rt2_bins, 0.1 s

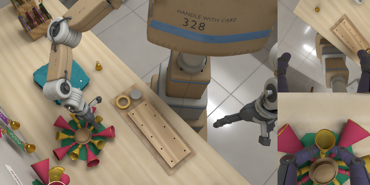R 308 -408 52, 3 23 -97, 74 65 18, 13, tips 0 -15 146, 0 15 146. L 400 91 426, 0 0 -100, 0 -100 0, 126, tips 0 75 146, 0 -74 147. Base. Camera 658 -201 1130, -43 -2 -90, -9 100 2

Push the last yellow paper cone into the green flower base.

0 128 128 128 128 128 128 220 128 126 128 128 130 128 128 128 128 128 128 128 0 128 128 128 128 128 128 128 128 128
